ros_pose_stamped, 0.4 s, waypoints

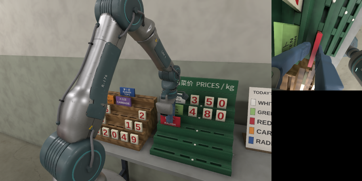R 539 -122 139, 7 0 -100, -100 1 -7, 20. Base. Camera -222 -318 593, 84 42 -35, 42 -90 -6
pose: {position: {x: 0.5393, y: -0.1218, z: 0.1387}, orientation: {x: -0.704, y: 0.709, z: -0.024, w: 0.024}}
gripper: {position: 0.0198}
base: {forward: 0.0000, left: 0.0000, turn_left: 0.000}

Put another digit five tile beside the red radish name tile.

pose: {position: {x: 0.5360, y: -0.1155, z: 0.1777}, orientation: {x: -0.701, y: 0.713, z: -0.025, w: 0.024}}
base: {forward: -0.0002, left: -0.0004, turn_left: 0.000}
